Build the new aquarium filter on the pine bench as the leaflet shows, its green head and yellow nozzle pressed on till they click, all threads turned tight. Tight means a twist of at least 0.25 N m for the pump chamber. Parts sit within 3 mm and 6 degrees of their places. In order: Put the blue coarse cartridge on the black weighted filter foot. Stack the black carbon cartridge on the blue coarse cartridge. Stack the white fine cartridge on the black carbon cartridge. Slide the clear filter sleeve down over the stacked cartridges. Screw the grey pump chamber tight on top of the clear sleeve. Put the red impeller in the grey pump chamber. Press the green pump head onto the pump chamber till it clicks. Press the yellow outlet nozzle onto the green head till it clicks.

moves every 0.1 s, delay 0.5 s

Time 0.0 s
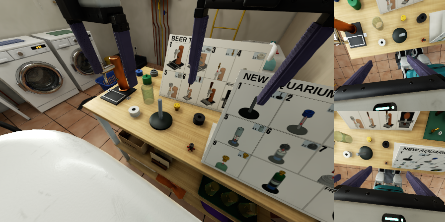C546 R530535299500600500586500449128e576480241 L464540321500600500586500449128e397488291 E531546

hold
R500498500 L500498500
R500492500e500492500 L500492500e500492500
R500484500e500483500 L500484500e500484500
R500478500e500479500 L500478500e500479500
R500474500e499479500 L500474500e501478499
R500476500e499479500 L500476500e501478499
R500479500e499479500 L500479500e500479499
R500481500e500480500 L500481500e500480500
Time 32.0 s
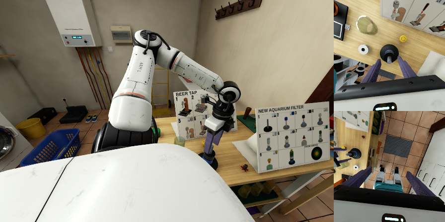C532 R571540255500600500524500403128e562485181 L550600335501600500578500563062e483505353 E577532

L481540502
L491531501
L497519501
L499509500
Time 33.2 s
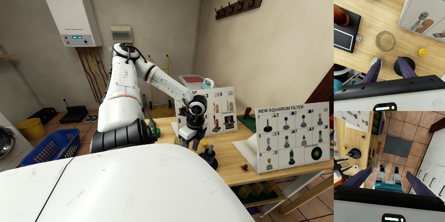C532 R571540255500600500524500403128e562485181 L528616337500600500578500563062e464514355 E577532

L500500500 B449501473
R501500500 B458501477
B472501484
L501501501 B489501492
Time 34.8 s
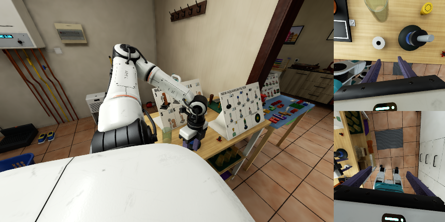C533 R571540255500600500524500403128e563485183 L529616337500600500578500563062e461514355 E577532

hold
hold
L499497505
L496495511500500500504
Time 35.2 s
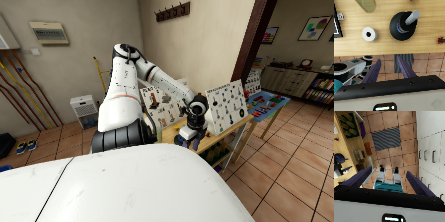C532 R571540255500600500524500403128e562485181 L528616337500600500578500563062e465514356 E577532

L487493516500501500500
L477494519500502500500
L466498515500503500500
L457504509500504500500
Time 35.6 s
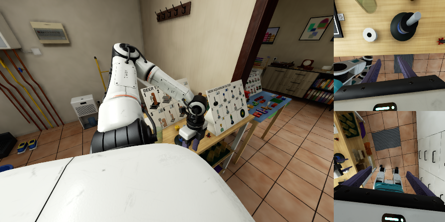C532 R571540255500600500524500403128e562485181 L528616337500600500578500563062e464514355 E577532

L456507506500504500500
L461506505500504500500
L472505503
L484503501500501501500
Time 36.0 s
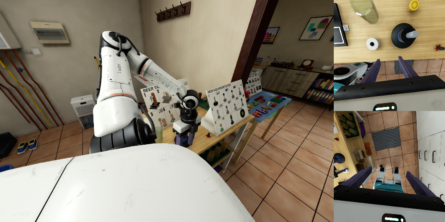C532 R571540255500600500524500403128e562485181 L521614344500600500579500561066e459506350 E577532

L493501501
L498500501
hold
hold
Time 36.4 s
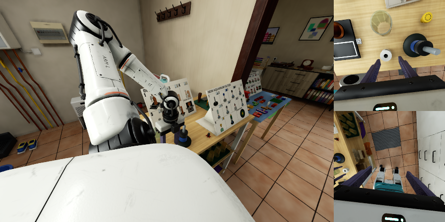C532 R571540255500600500524500403128e562485181 L505616346501600500582499557066e450497340 E577532

hold
hold
hold
L500506500
L500512500
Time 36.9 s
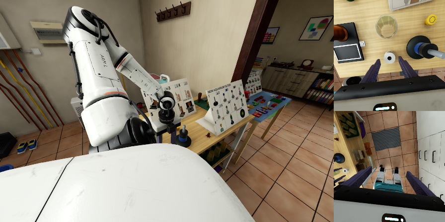C533 R571540255500600500524500403128e562485181 L500617347500600500583500556066e448496338 E577532

L500520501
L500525501
L500522500
L500515499
L500507500
hold
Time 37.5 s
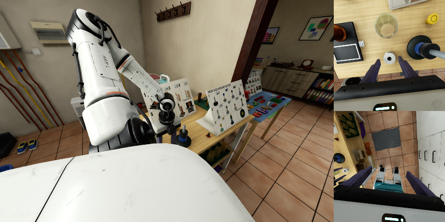C532 R571540255500600500524500403128e562485181 L500619347500600500583500556066e449497340 E577532

hold
L500500500501500500476
hold
hold
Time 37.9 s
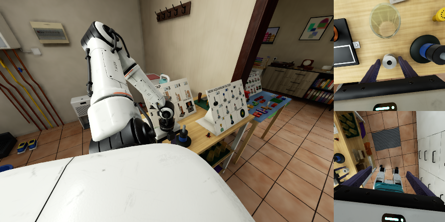C533 R571540255500600500524500403128e562485181 L500628347500600499583500556066e453502345 E577532

hold
hold
hold
hold
